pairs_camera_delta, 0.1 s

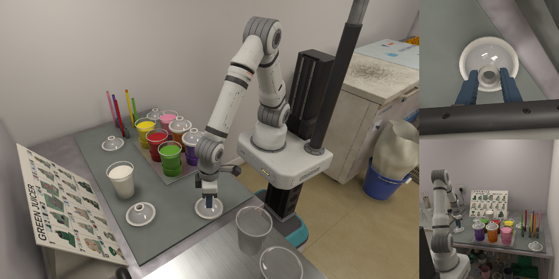R -2 211 891, -1 81 59, 4 59 -80, 31. Base. Camera 757, 1 -80 -59

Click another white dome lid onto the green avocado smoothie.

position x=-2 y=-16 z=-8 rotation rx=-0.1 ry=+0.0 rz=+0.1 grip=-2
